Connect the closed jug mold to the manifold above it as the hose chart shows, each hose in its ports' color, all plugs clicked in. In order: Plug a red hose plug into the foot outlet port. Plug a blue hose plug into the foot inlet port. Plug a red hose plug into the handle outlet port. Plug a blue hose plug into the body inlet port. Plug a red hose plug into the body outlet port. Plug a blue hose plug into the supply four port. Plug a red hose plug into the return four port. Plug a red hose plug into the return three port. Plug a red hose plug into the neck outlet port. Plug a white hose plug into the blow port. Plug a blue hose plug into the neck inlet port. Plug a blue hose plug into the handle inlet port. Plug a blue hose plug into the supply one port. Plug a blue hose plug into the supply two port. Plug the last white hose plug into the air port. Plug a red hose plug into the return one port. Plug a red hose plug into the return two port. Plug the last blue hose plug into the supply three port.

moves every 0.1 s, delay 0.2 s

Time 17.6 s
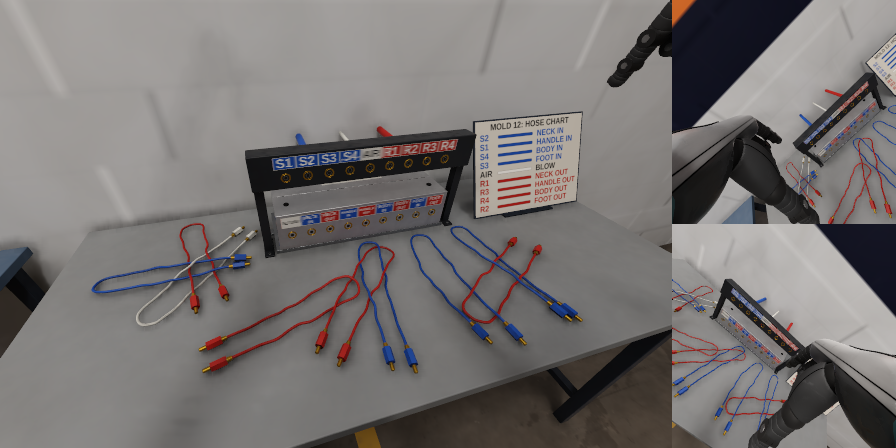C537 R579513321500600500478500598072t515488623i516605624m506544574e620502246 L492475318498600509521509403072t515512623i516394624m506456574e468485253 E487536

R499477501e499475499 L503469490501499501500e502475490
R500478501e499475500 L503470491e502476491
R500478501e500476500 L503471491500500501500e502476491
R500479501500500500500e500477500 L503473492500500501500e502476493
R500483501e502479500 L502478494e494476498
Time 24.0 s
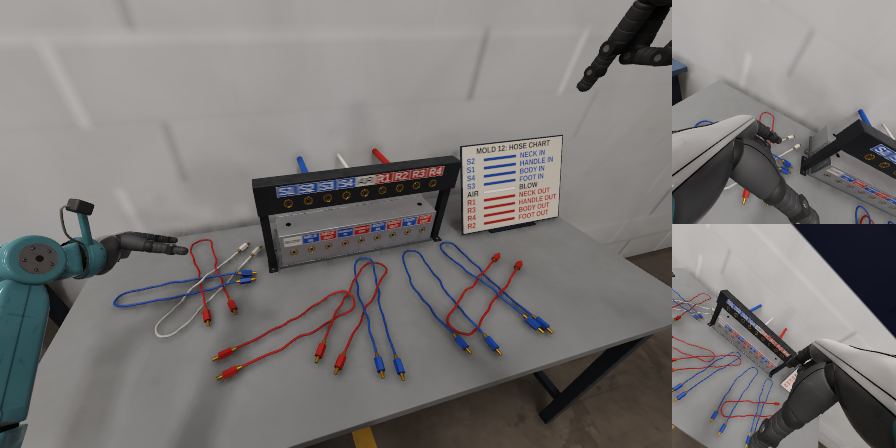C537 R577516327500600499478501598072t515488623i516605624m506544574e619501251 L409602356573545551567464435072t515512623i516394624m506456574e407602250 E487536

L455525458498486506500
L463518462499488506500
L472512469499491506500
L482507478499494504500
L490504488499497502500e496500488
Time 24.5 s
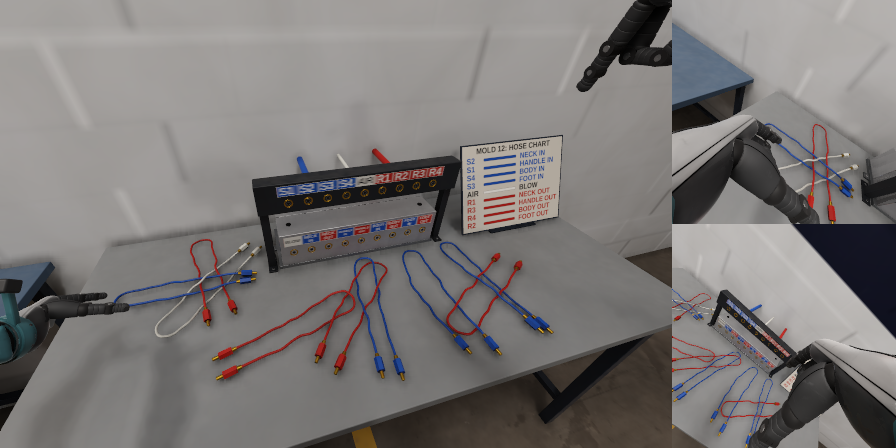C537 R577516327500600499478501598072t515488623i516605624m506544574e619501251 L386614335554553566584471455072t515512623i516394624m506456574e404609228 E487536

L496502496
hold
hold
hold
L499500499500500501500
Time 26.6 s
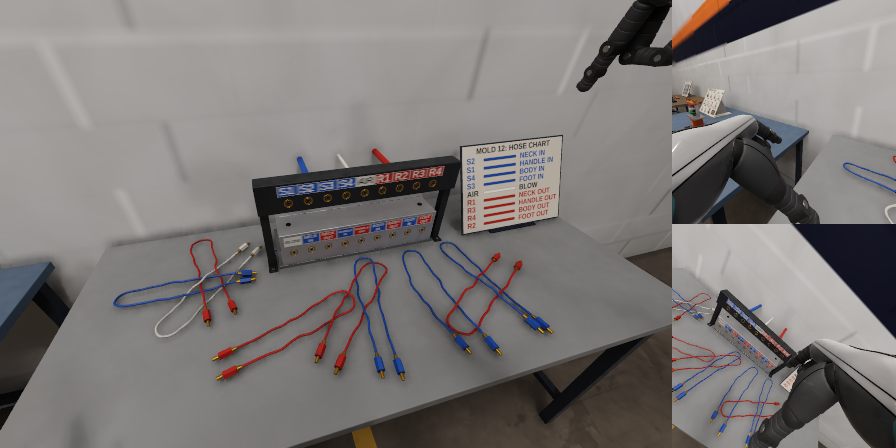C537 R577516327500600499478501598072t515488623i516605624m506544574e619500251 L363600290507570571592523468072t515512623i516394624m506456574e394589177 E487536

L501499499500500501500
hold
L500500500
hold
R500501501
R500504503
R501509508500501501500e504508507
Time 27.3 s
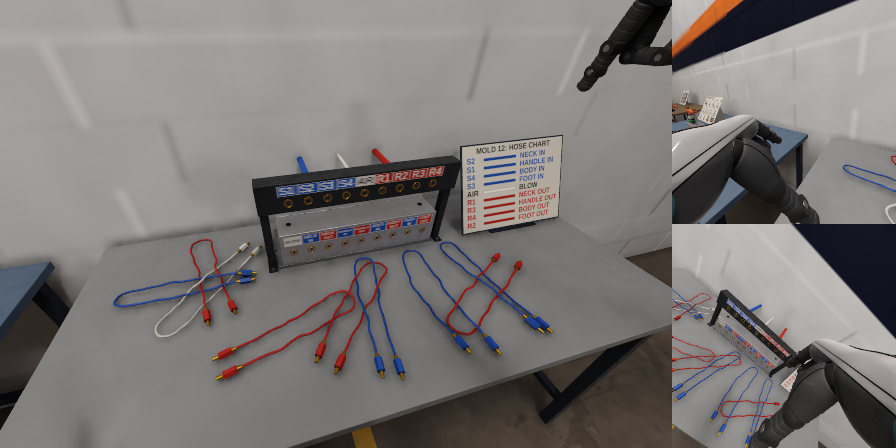C537 R577516327500600499478501598072t515488623i516605624m506544574e619500251 L364599289506570571591525467072t515512623i516394624m506456574e394587176 E487536

R502516514501503503500e507514512
R503524520501504504500e509520515
R504532524502505504500e510525519
R503538528502506505500e512532520
R503544529503507507500e512539520
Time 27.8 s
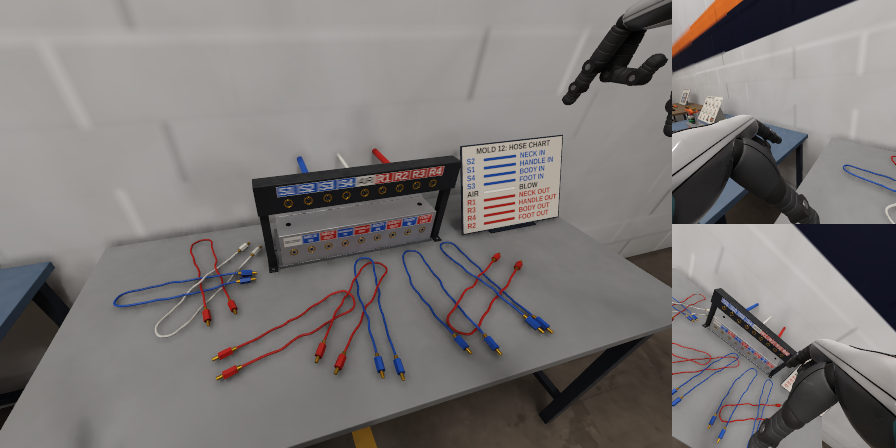C537 R578524334496600501483499598072t515488623i516605624m506544574e623509258 L364599289506570571591525467072t515512623i516394624m506456574e394587176 E487536

R503550529504508509500e512547517
R502554527505509510500e511552513
R502556524505511511500e509555508
R503556519506512512500e506561503
R504556514507513513500e504563494
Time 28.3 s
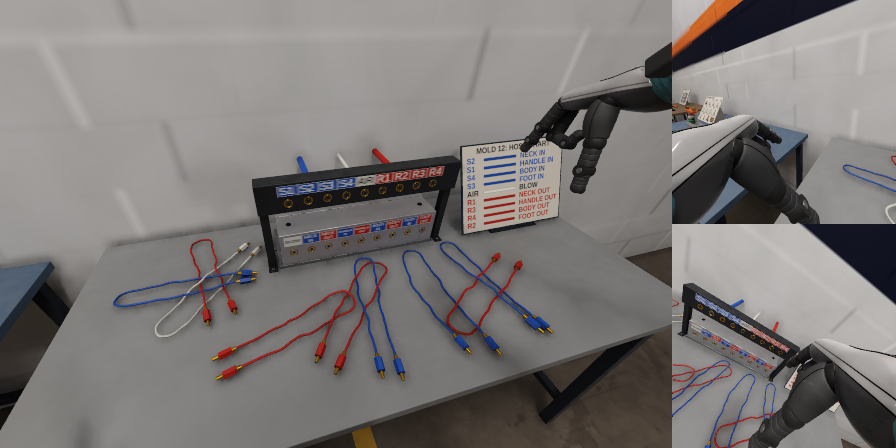C537 R579550349482598508498491600072t515488623i516606624m506544574e629533266 L364599289506570571591525467072t515512623i516394624m506456574e394587176 E487536

R505553509507514514500e500562487
R509551502507515514500e497559478
R510546496508516513500e495555469
R514542491508517512500e492549464
R515535487508516511500e489543461
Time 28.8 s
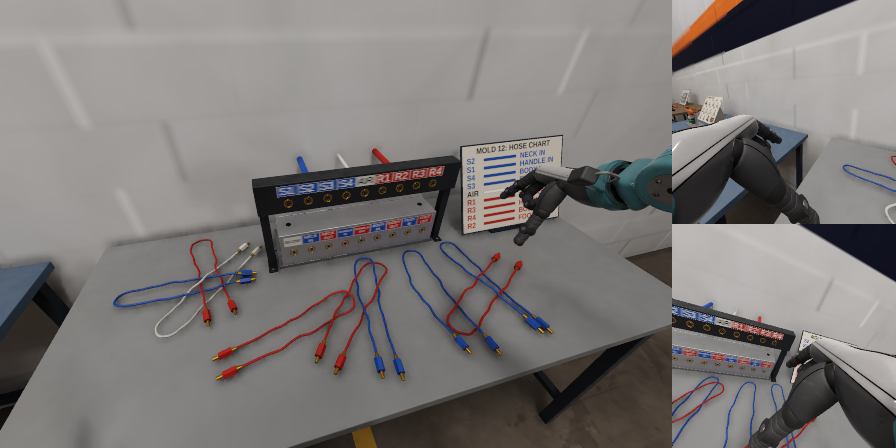C537 R582580355462587530531481593072t515488623i516606624m506544574e629565257 L364599289506570571591525467072t515512623i516394624m506456574e394587176 E487536

R517530484507515509500e487536460
R517525481507515507500e486528461
R517520481506514506500e486522463
R515515481505511504500e487516467
R513511483504509503500e488511472
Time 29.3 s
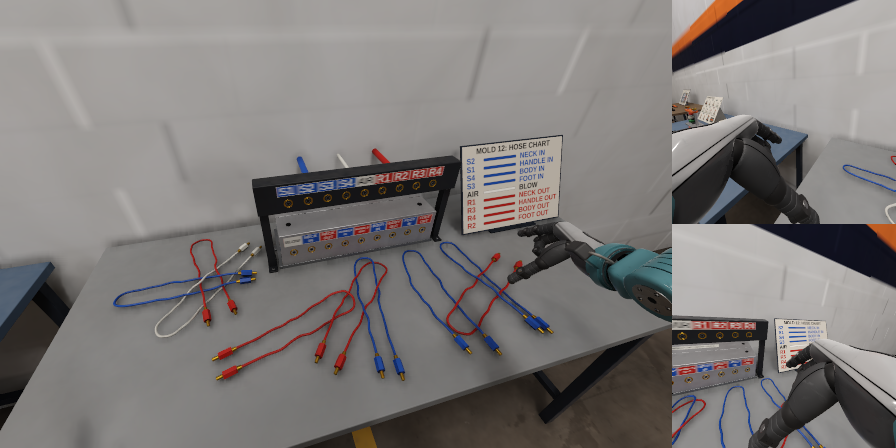C537 R590594348460576551556477579072t515488623i516606624m506544574e621583236 L364599289506570571591525467072t515512623i516394624m506456574e394587176 E487536

R511508486504507502500e490508477
R508506490502505501500e493505484
R504503495501503501500e496503492
Re499501497
R500501500
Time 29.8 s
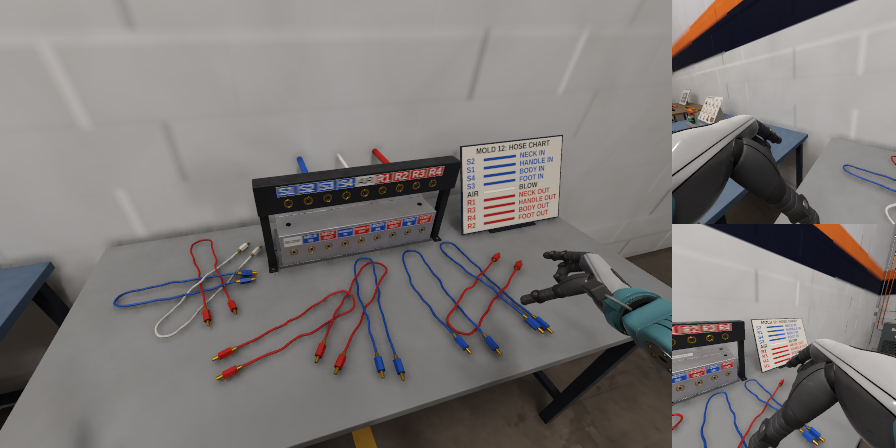C537 R596599341464571561568475569072t515488623i516606624m506544574e617587225 L364599289506570571591525467072t515512623i516394624m506456574e394587176 E487536

R500500500
hold
B500499501
B502495510
B505489526
B508482543
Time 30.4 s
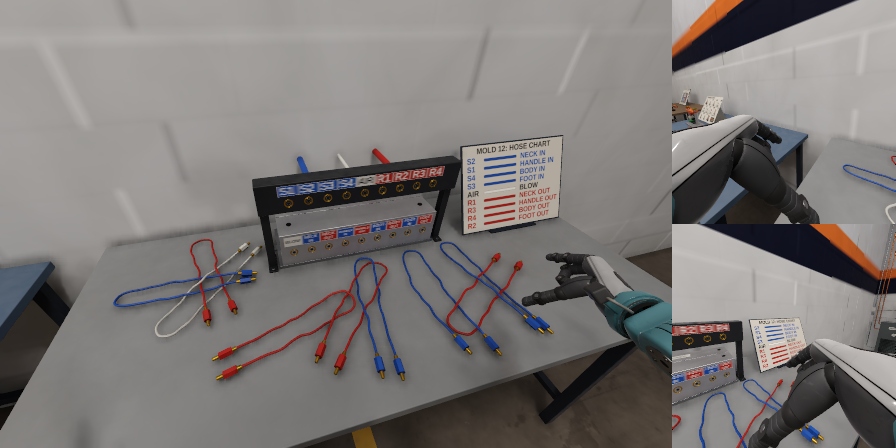C537 R596598341464570561568475569072t515488623i516606624m506544574e617587226 L364599289506570571591525467072t515512623i516394624m506456574e394587176 E487536

B511477555
B512474562
B513473565
B512474562
B511477554
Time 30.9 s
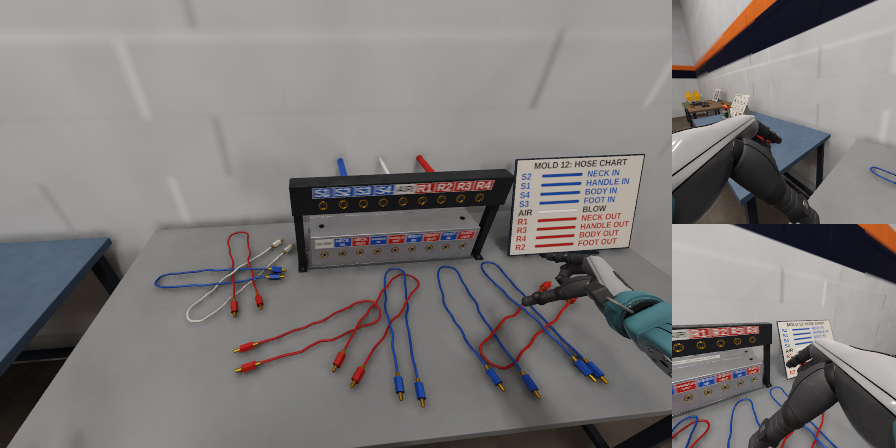C537 R596599341464570561568475569072t515488623i516606624m506544574e617587225 L364599289506570571591525467072t515512623i516394624m506456574e394587176 E487536

B508482542
B505489526
B502496510
B500500502
B500500501
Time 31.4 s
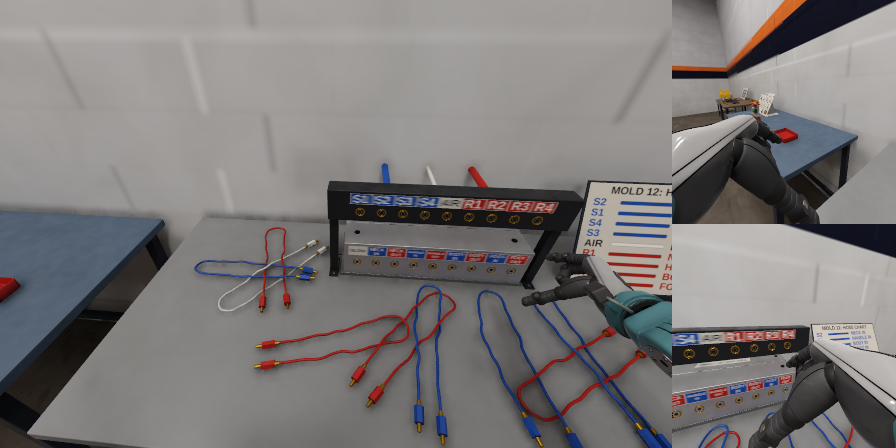C537 R596599340464570561568475569072t515488623i516606624m506544574e616587225 L364599289506570571591525467072t515512623i516394624m506456574e394587176 E487536

B500498503
B501497506
B502496508
B502496509
B502496510
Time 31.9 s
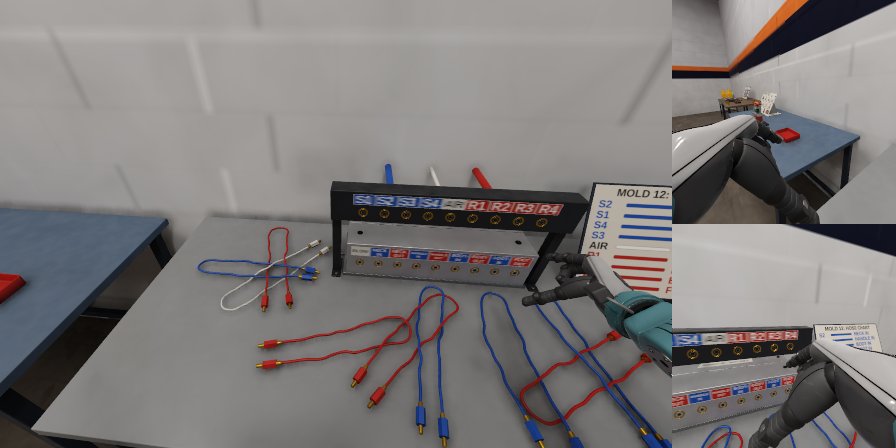C537 R596599340464570561568475569072t515488623i516606624m506544574e617587225 L364599289506570571591525467072t515512623i516394624m506456574e394587176 E487536

B502495512
B502494513
B502494514
B503494515
L500500500 B503493516
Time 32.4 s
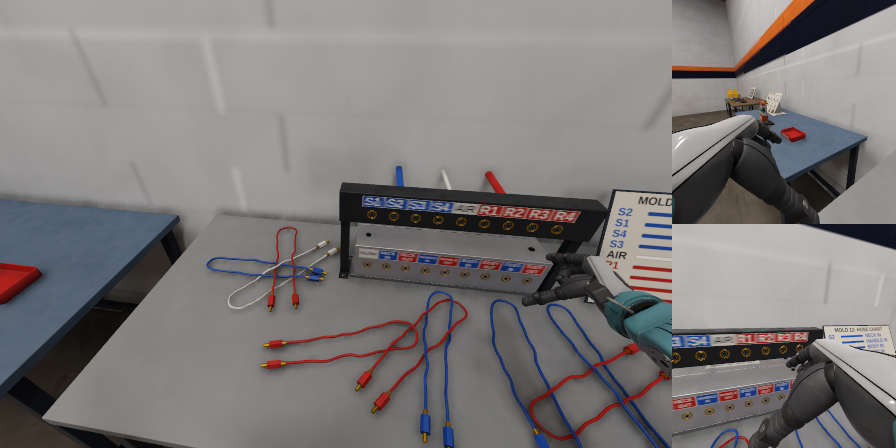C537 R596599340464570561568475569072t515488623i516606624m506544574e616587224 L364599289506570571591525467072t515512623i516394624m506456574e393587176 E487536

B503493516
B503493516
B503493517
B503492518
B503492517
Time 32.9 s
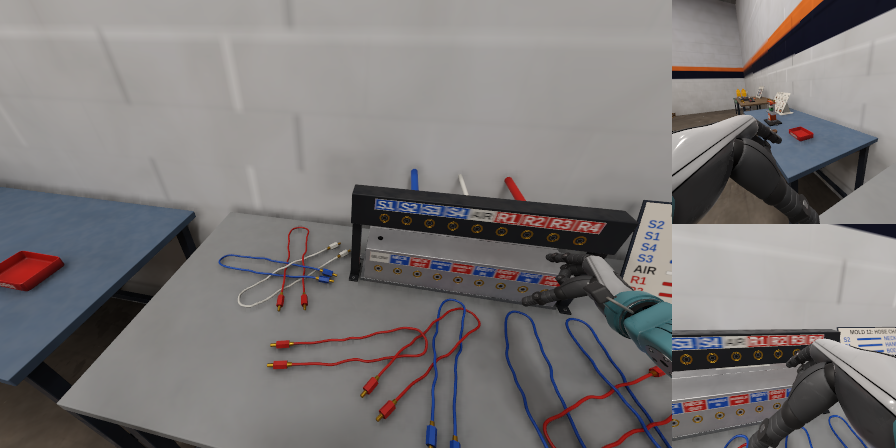C537 R596599340464570561568475569072t515488623i516606624m506544574e616587224 L364599289506570571591525467072t515512623i516394624m506456574e393587176 E487536

B503493517
B503493517
B503493516
B503493515
B503494514
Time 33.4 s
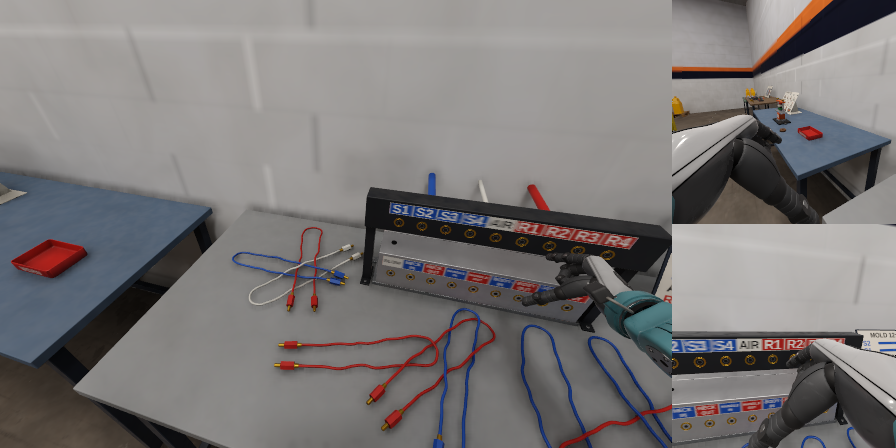C537 R596599340464570561568475569072t515488623i516606624m506544574e617587224 L364599289506570571591525467072t515512623i516394624m506456574e393587176 E487536

B502495514
B502495513
B502495511
B502495510
B501496509
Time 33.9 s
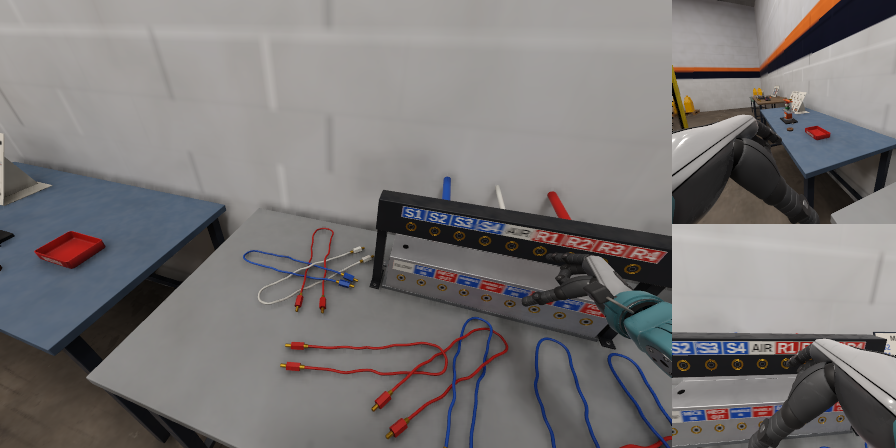C537 R596599340464570561568475569072t515488623i516606624m506544574e617587225 L364599289506570571591525467072t515512623i516394624m506456574e394587176 E487536

B501497507
B501498505
B501499504
hold
hold
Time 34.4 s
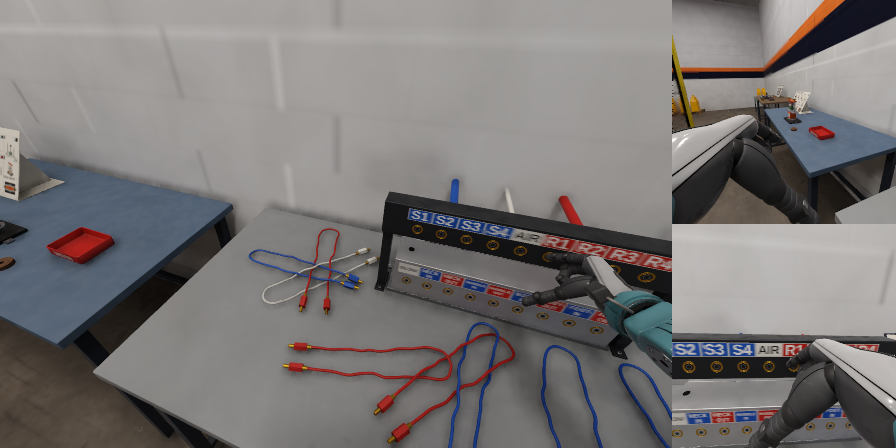C537 R596599340464570561568475569072t515488623i516606624m506544574e617587225 L364599289506570571591525467072t515512623i516394624m506456574e394587176 E487536

B500499501
B501498503
B501498505
B501497506
B501497506
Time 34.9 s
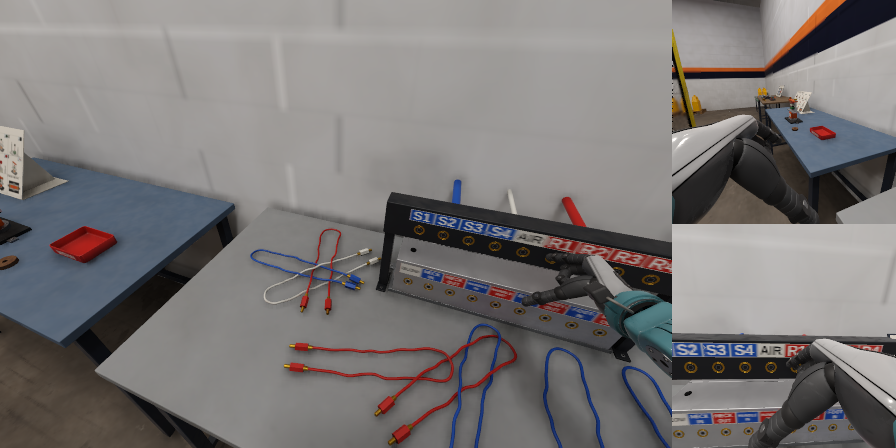C537 R596599340464570561568475569072t515488623i516606624m506544574e617587225 L364599289506570571591525467072t515512623i516394624m506456574e394587176 E487536

B501497507
B501497508
B501497508
B502497507
B502497507
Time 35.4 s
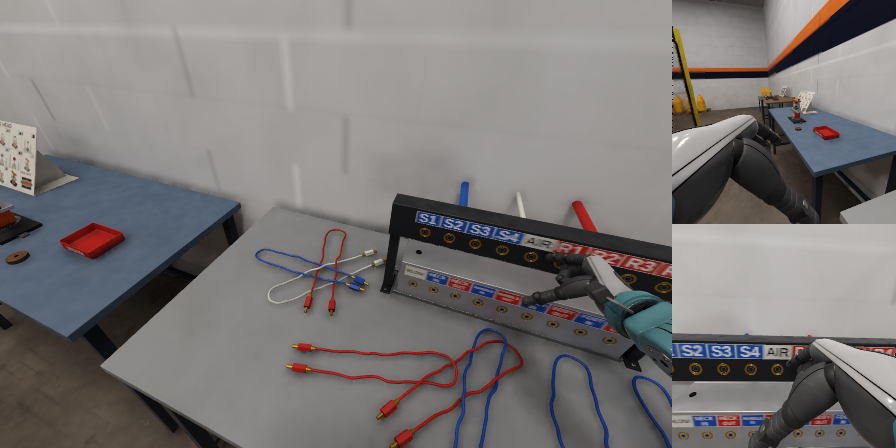C537 R596599340464570561568475569072t515488623i516606624m506544574e617587225 L364599289506570571591525467072t515512623i516394624m506456574e394587176 E487536

B501497506
B500498505
B500499503
hold
hold
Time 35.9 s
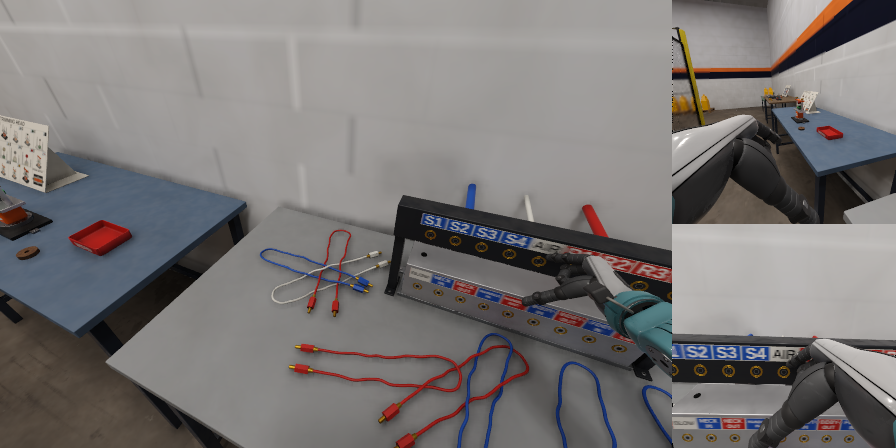C537 R596599340464570561568475569072t515488623i515605624m506544574e617587225 L364599289506570571591525467072t515512623i516394624m506456574e394587176 E487536

hold
hold
hold
hold
hold
hold
Ri500501500
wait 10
E496501
E476505
E446510
E418516
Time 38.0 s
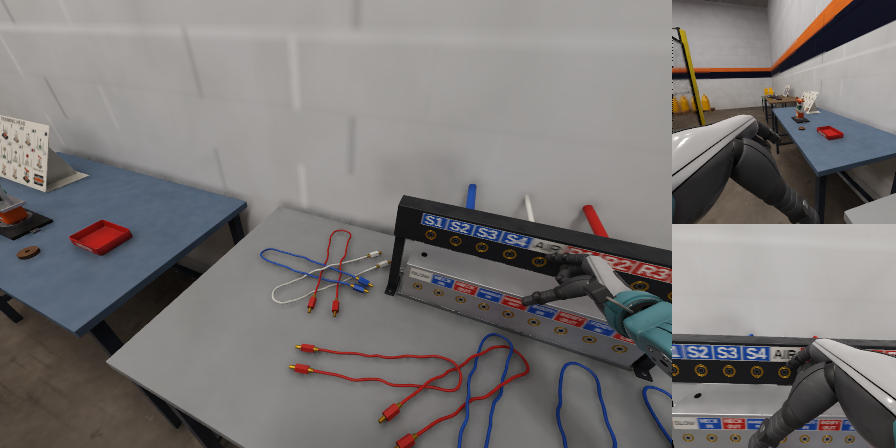C537 R595599342463570561567475570071t515488623i515604624m506544574e617587227 L363599288505570571591525468072t515512623i516394624m506456574e394587175 E486537

E406518
E414517
E441512
hold
hold
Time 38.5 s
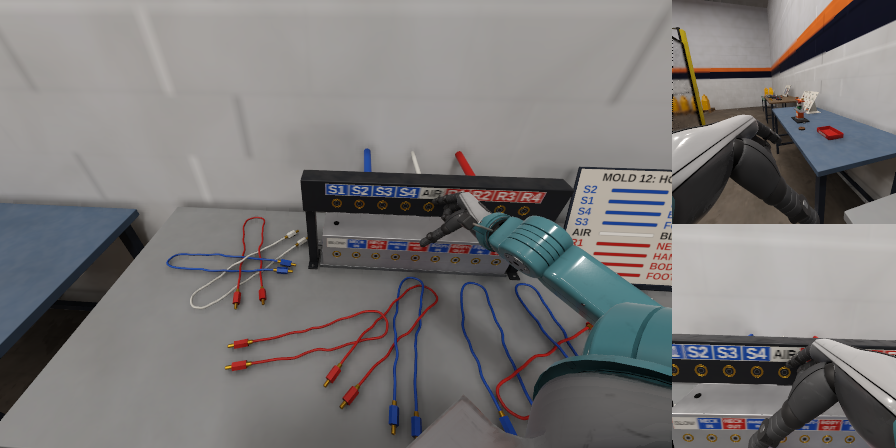C541 R540597372442570541533475591071t515488623i515604624m506544574e607585276 L351597228476570567596525508072t515512623i516394624m506456574e426585137 E462541

hold
hold
hold
hold
R504497503501502500500t500502501i500497501
R508494508502504500500t500507501i500492501
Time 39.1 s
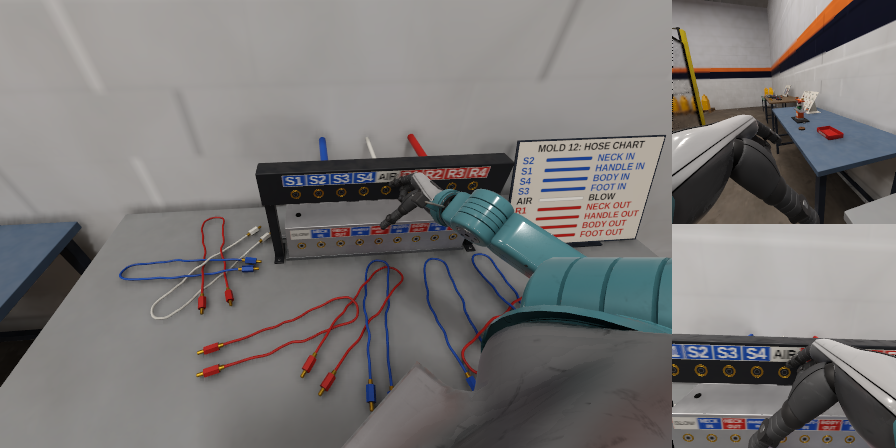C542 R531597374439570537527475593071t515488623i515604624m506544574e604585283 L352597218471570565596525515072t515512623i516394624m506456574e432585133 E458542

R515489516505507500500t500512501i500488500
R523485523507510500500t500513501i500492499
R531480528509513500500t500510500i499499496
R536477531510515501500t500505499i499501489e492508505
R540475532510517501500t500501497i500505483e491508508
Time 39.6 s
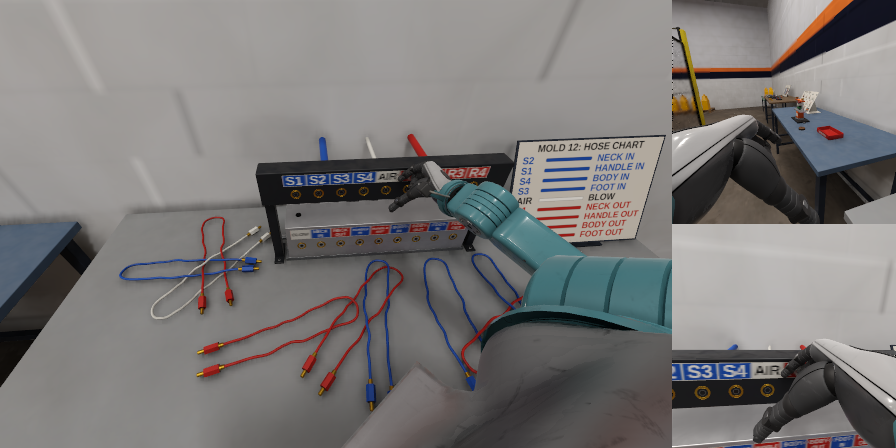C542 R542589385446565554541465584038t515504625i516569623m506544574e601588284 L352597218471570565596525515072t515512623i516394624m506456574e432585133 E458542

R542477533509517501500t500505494i499510488e489509510
R542479527508517502500t501511486i501497493e489509508
R544477519509518502500t500511484i501492498e489509507
R546478515508518502500t500509488i501494500
R547481514507518502500t500509494i500496500
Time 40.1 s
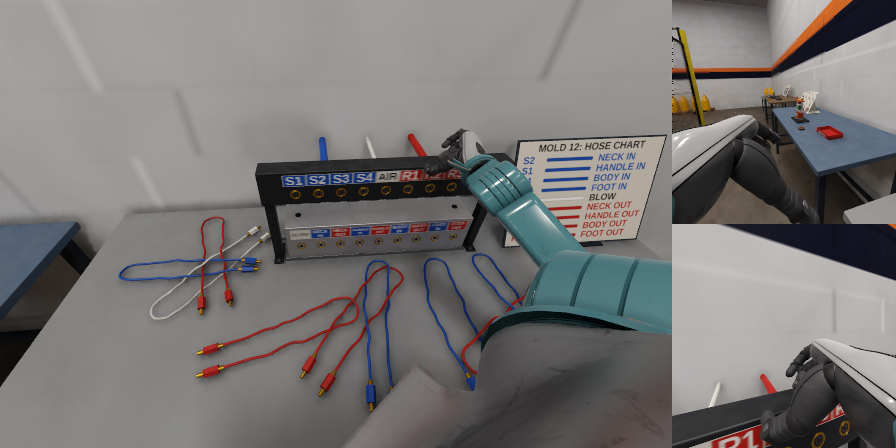C542 R563577398463554576563455563028t516514612i517572608m506544574e597592287 L352597218471570565596525515072t515512623i516394624m506456574e432585133 E458542

R547483511507519503500t501509498i500498500
R548485507507519504500t500501499i500496499e488508507
R548487503506519504500t501507497i502489495m500500498e490506507
R548490500505519504500t501500500i500501500m500500501e490505507
R548494498504519504500t501503500i500503501m500500501e489506507
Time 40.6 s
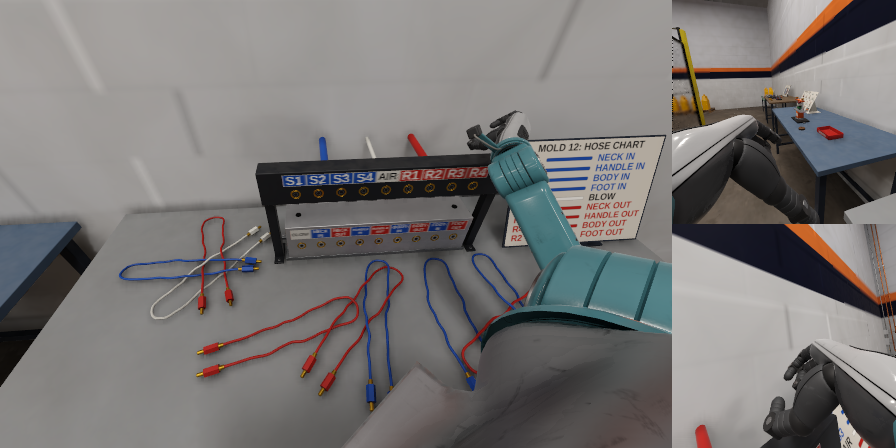C542 R590567403489543590582454533015t517523606i518564606m506544573e591596291 L352597218471570565596525515072t515512623i516394624m506456574e432585133 E458542

R548497495504519505500i499506502e489506507
R546501492504519506500e489506507
R545503490503519506500e490504507
R543507487502519506500e490504507
R541510485501519507500e491503507
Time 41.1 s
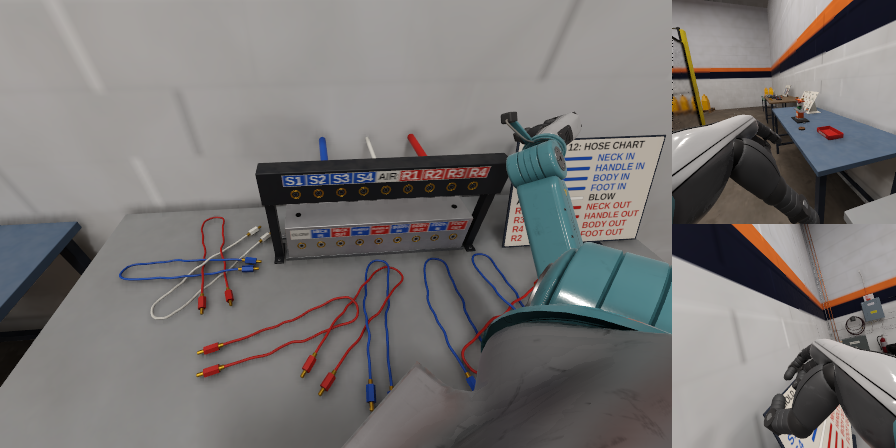C542 R616566399516537592592461499014t517526606i517568607m506544574e586599295 L352597218471570565596525515072t515512623i516394624m506456574e432585133 E458542

R538514484500519507500e491503507
R536517482500518507500e491503506
R533522481499518508500e491503505
R530525480499518509500e492503506
R525528479498518509500e492503506
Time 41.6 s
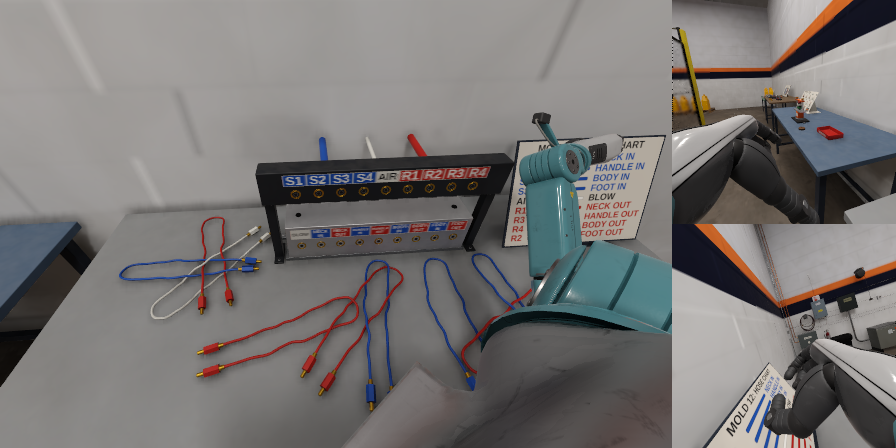C542 R637575390541540582591474468014t517526606i517568607m506544574e581601298 L352597218471570565596525515072t515512623i516394624m506456574e432585133 E458542

R521531478497517509500e491503505
R517533478496517510500e491502505
R513536478496516511500
R508539479495516511500
R502541479493515511500
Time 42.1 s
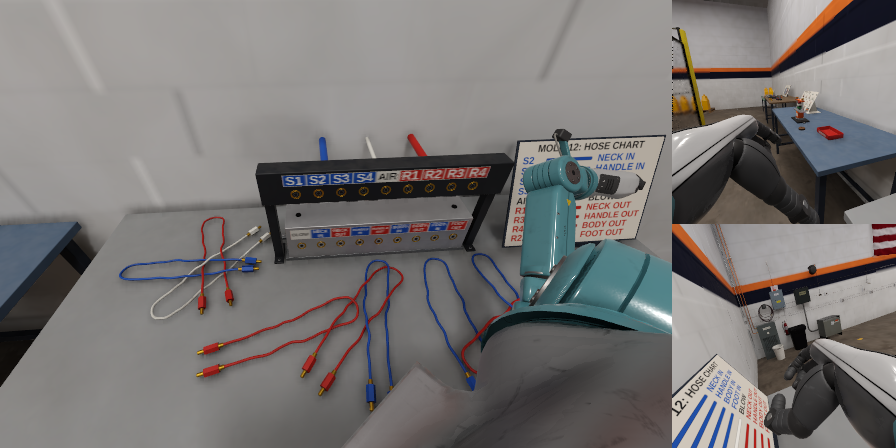C542 R648592377555553565580487442014t517526606i517568607m506544574e576602300 L352597218471570565596525515072t515512623i516394624m506456574e432585133 E458542

R496542480492514511500
R491543481492514512500e489502506
R485544483492513512500e489501506
R479544485491512512500e486502507
R473542488490510513500e484502508
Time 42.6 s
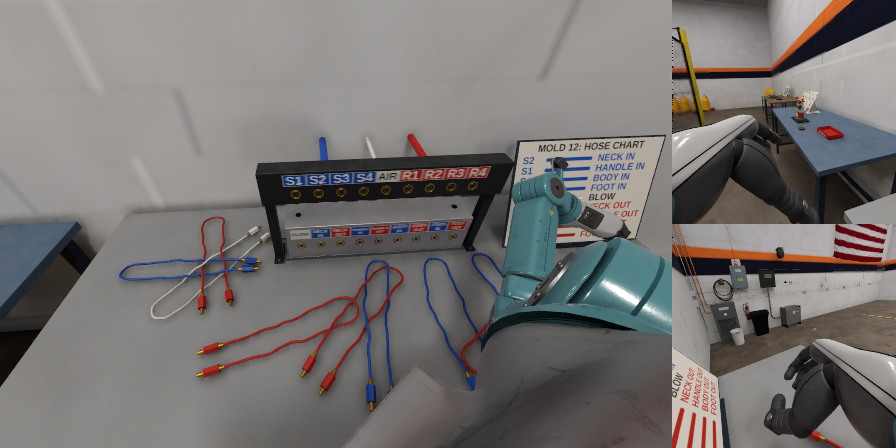C542 R645615366556572541564494424014t517526606i517568607m506544574e570604303 L352597218471570565596525515072t515512623i516394624m506456574e432585133 E458542

R471540491490508512500
R474539494491506510500
R480537496493505508500
R489533499496503506500
R497529501
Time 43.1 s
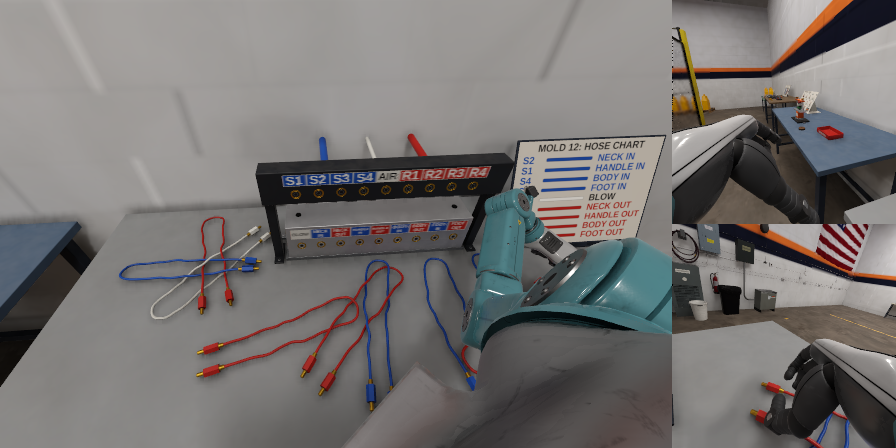C542 R631639360544587520554492416014t517526606i517568607m506544574e562605307 L352597218471570565596525515072t515512623i516394624m506456574e432585133 E458542

R501521502
R502513501
R502505500500500500500
R501501500
hold
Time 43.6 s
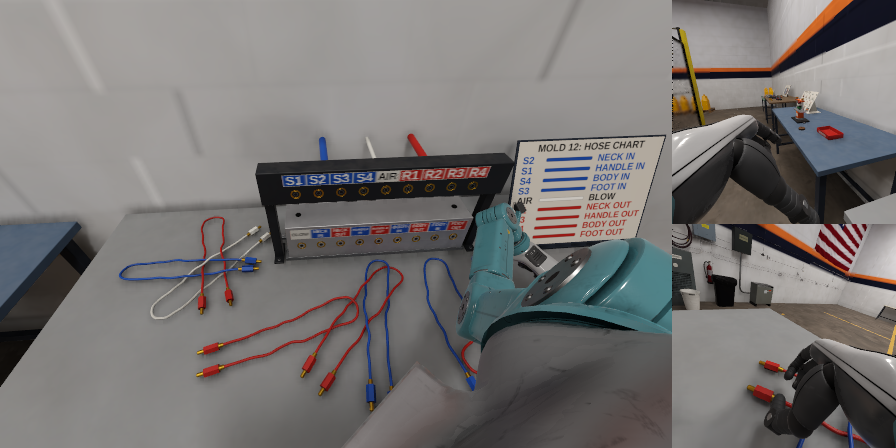C542 R631647361543588520554493416014t517526606i517568607m506544574e562604309 L352597218471570565596525515072t515512623i516394624m506456574e432585133 E458542

hold
R502504500
R504508500499500501500
R507513501499499502500
R509517501499499502500
R509518502
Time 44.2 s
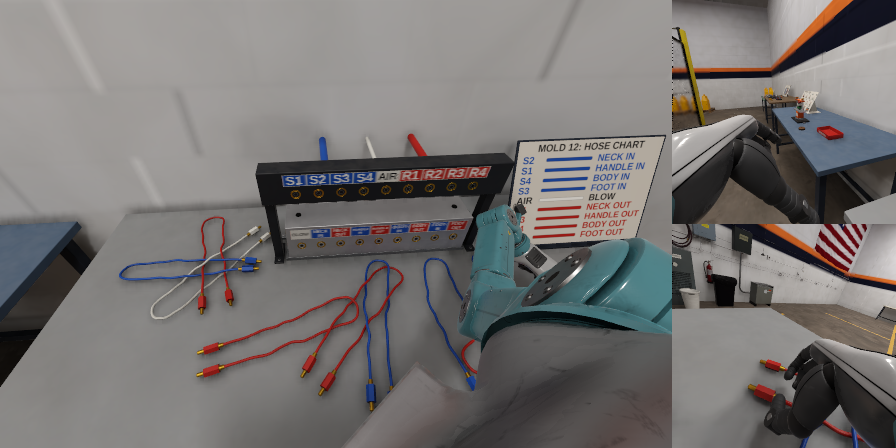C542 R632650361542589519554492416014t517526606i517568607m506544574e564602310 L352597218471570565596525515072t515512623i516394624m506456574e432585133 E458542

R506515502
R503510502
R501506502
R501503501
hold
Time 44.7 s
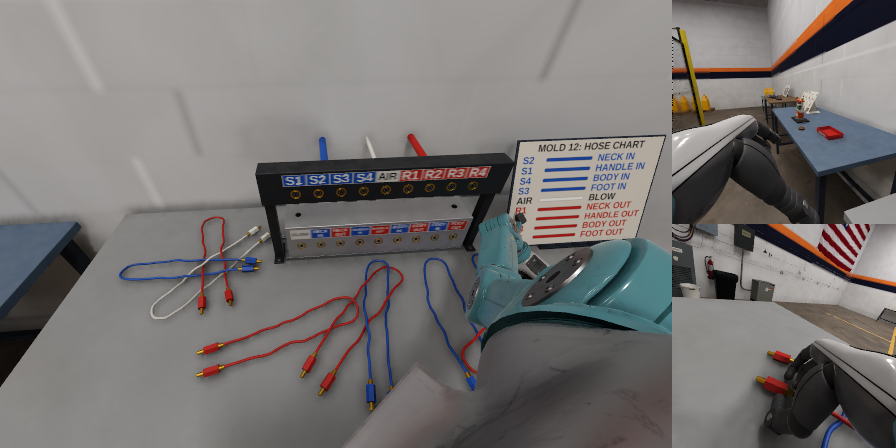C542 R635657362541589519555492417014t517526606i517568607m506544574e567599313 L352597218471570565596525515072t515512623i516394624m506456574e432585133 E458542

hold
hold
Rt500502500i500498500
Rt500504500i500495500
hold
Rt500503500i500495500
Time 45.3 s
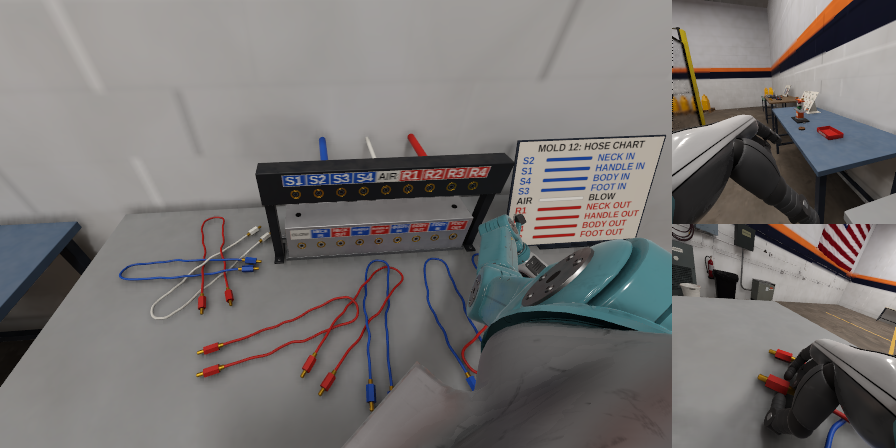C542 R636658362541589519555492417012t518528606i517566608m506544574e567599313 L352597218471570565596525515072t515512623i516394624m506456574e432585133 E458542

Rt500502500i501495500
Rt500502500i501495500
Ri500501500
Rt501506497i501493496m500500499
Rt502514493i503486491m500500497
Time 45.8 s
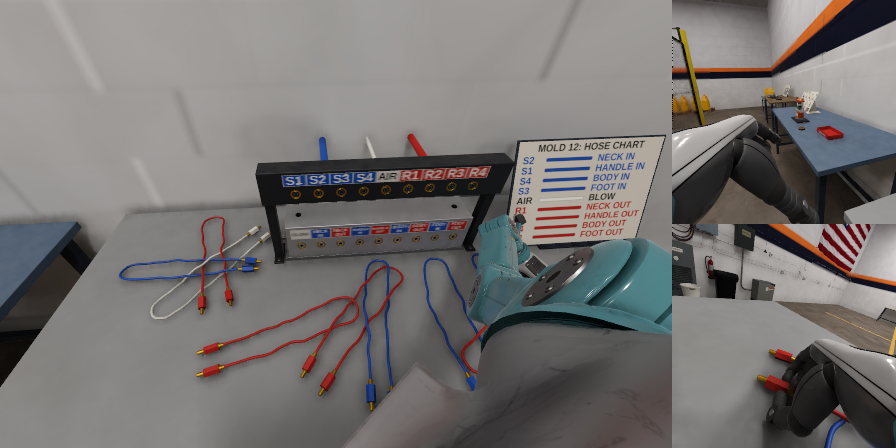C542 R636658362541589519555492417006t517531606i518562608m506544574e567599313 L352597218471570565596525515072t515512623i516394624m506456574e432585133 E458542

Rt502520489i504480487
Rt502519489i502482488m500500497
Rt502517491i500483491m500500497
Rt502513493i501487494m500500497
Rt502512493i501489495m500500497
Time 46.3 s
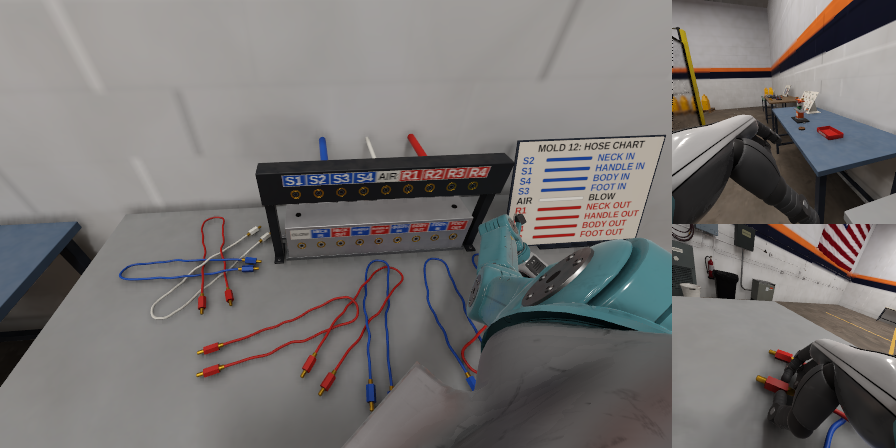C542 R636658362541589519555492417005t517532607i519560607m506544570e567599313 L352597218471570565596525515072t515512623i516394624m506456574e432585133 E458542

Rt502515491i503487493m500500497
Rt502517490i503485491m500500497
Rt501518489i502483489m500500497
R500500500t502522486i500480486m500500497
R500497500t503523484i503478484m500501498
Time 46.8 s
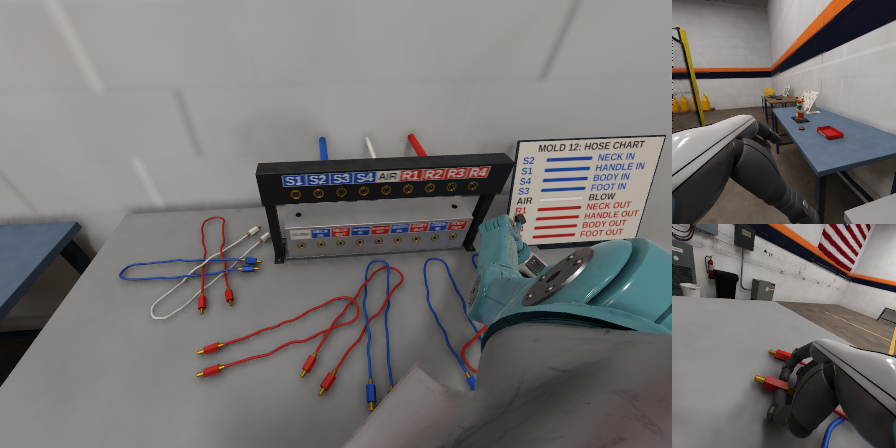C542 R636658362541589519555492417004t518532607i520560608m506544565e567599313 L352597218471570565596525515072t515512623i516394624m506456574e432585133 E458542

R500492500t503524484m500501498
R500485500t503520487i504481488m500501498
R500476500t502516490i503484491m500501498
R501466500t501511493i502489494m500501498
R501459500m500500499
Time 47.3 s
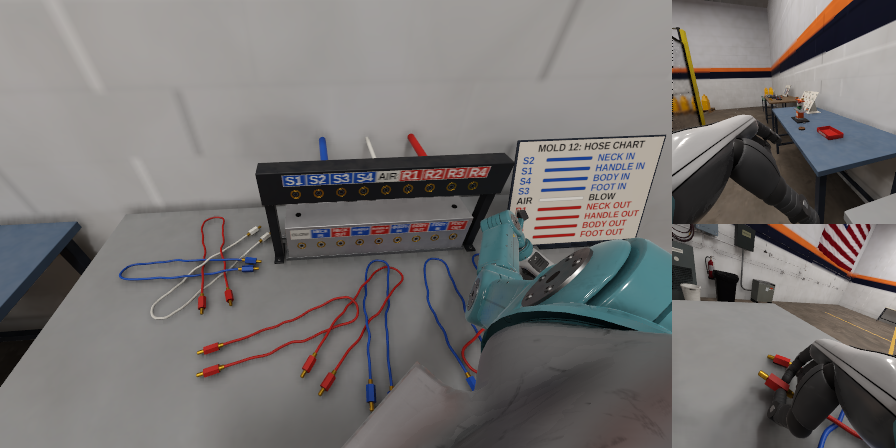C542 R635649362541589519555493417004t519533606i518559608m506545562e566601312 L352597218471570565596525515072t515512623i516394624m506456574e432585133 E458542

R500454500t501513492i503487492m500500501
R498453500499498500500t501515491i503484490
R495457499499496500500t502518489i503482488
R490466498498494500500t502520487i502480486
R485476497497491500500t502522485i503478484
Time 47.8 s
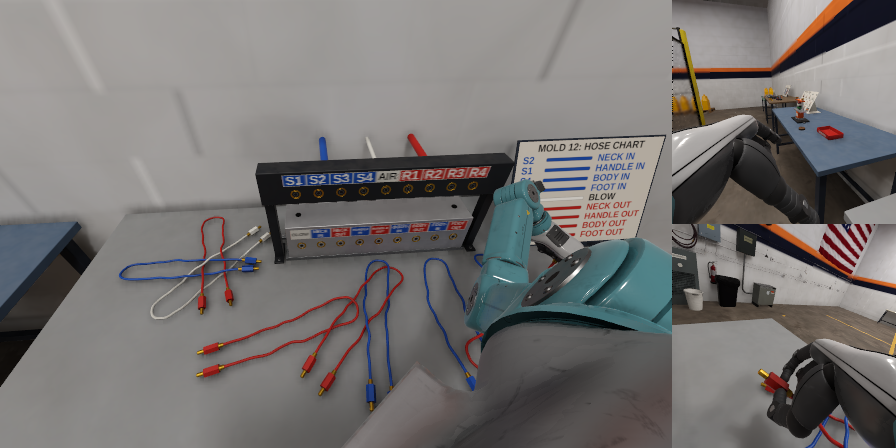C542 R634626362540589520558492419004t519533606i519559608m506545562e566601310 L352597218471570565596525515072t515512623i516394624m506456574e432585133 E458542

R480486497496488499500t503523484i505477483e483511490
R476495496495485499500e473514488
R473500495495483500500e475515482
R472502495495482500500
R472503495495482499500
